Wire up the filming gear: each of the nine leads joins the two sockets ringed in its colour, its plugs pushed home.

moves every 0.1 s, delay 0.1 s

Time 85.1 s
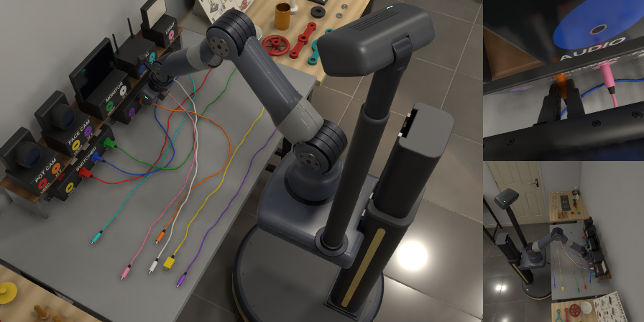C555 R422818534458588522546500589011e495706488

R502499500
hold
hold
R502498500500500500510
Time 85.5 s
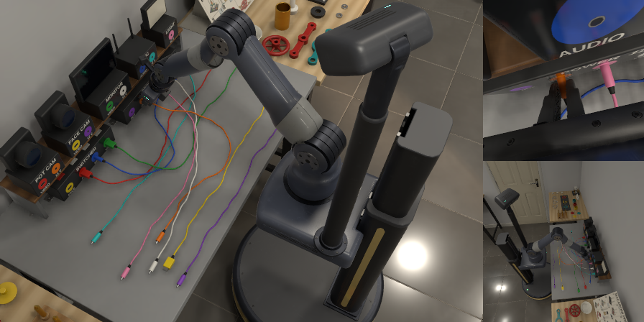C555 R422818534456587523546500589011e495705488

R502498500500500500509
hold
R501500500
hold
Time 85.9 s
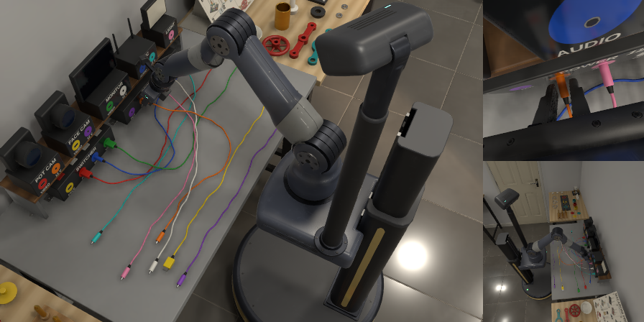C555 R422818534456587523546500589020e495705488

hold
hold
R506489497500500501508
R511480492
R516474480500497500500
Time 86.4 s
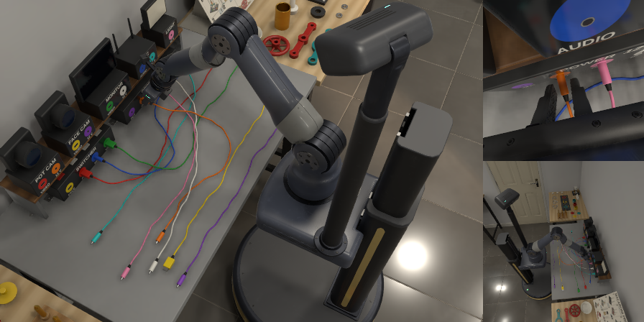C555 R424815533455587523546500589028e496704487

R517474467500493499500
R516479457500488500500
R513487451500484500500
R511492449500482500500
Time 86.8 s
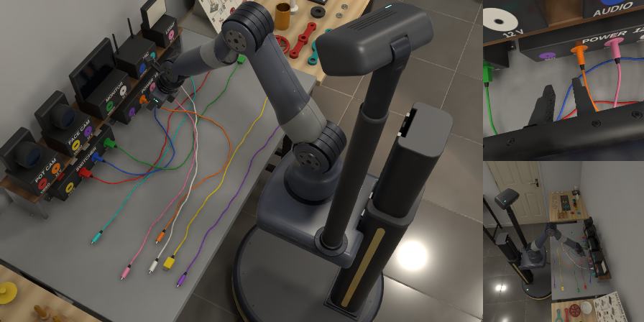C555 R430805518453587517533500594028e505693479

R510495448500481500500
R510496448500481500500
R510497448500481500500
R510497447499481500500
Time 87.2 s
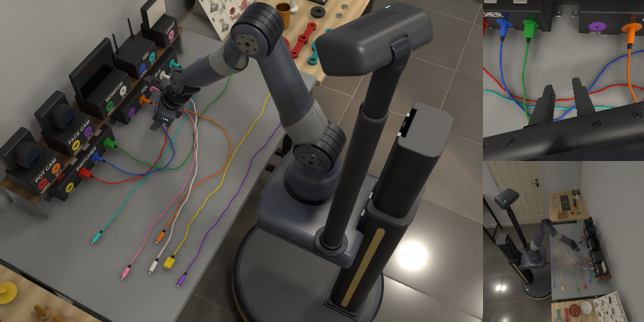C555 R434803495450586503506500600028e510687470

R509498448499481500500
R509498449500481500500
R510499447500480500500
R510499447500480500500
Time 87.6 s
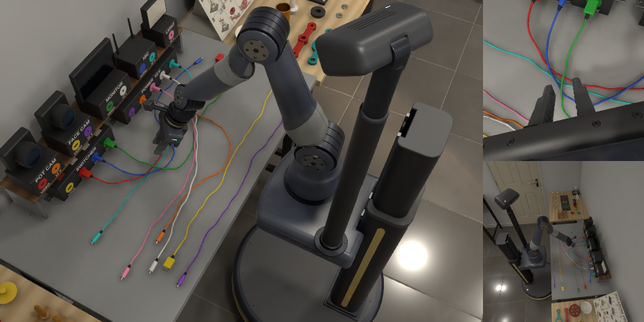C555 R438803472451587489477499597028e513684463

R509500448499481499500
R509500448499481500500
R510501448499481500500
R510502449500481500500
